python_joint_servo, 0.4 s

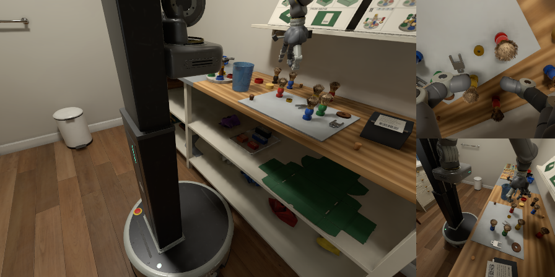R joints 26 34 31 108 -47 46 -37, 614 -35 1022, 12 -8 -99, 63 77 1, 41, tips 0 -33 158, 30 125 157, 0 31 160, -30 125 157. Torso joints 864. Base. Camera -251 -608 1226, 47 69 -55, 84 -55 3
arm.servo_j([0.453, 0.596, 0.535, 1.883, -0.815, 0.809, -0.645])
arm.gripper.move(0.041)
arm.move_thumb(0.000, -0.033, 0.158)
arm.move_index(0.030, 0.125, 0.157)
arm.move_middle(0.000, 0.031, 0.160)
arm.move_ring(-0.030, 0.125, 0.157)
torso.move(0.864)
base.move(0.000, 0.000, 0.000)

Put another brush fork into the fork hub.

arm.servo_j([0.551, 0.699, 0.450, 1.840, -0.849, 0.701, -0.737])
base.move(0.000, 0.000, -0.001)
